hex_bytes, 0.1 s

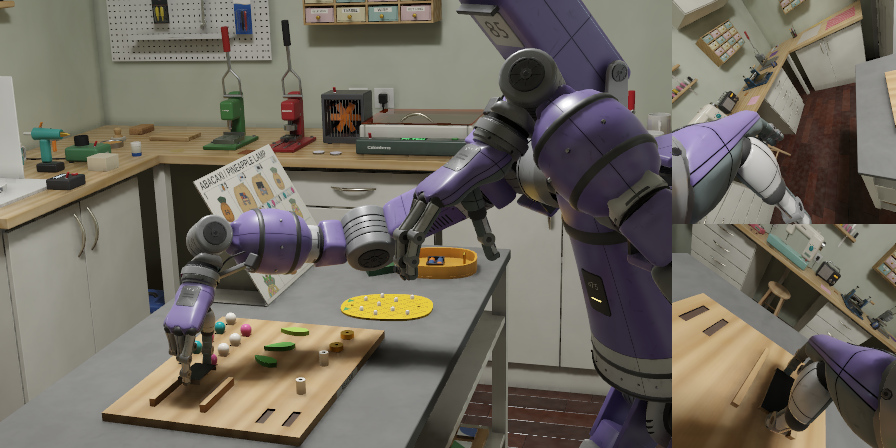R -258 654 1546, -1 100 1, -34 0 -94, 38, tips 15 11 124, 15 84 125, 6 44 65, -10 42 57. L 117 349 1124, 0 100 0, 93 0 37, 96, tips 15 12 123, 21 -106 124, 4 -106 125, -13 -107 122. Base. Camera 1569, -1 26 97, 100 4 0

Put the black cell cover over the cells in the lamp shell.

7FC6C87B97FC807928C368008008008008008008008008007F380B7F8800800800800800800000800800800800800800800800800800800800800800800
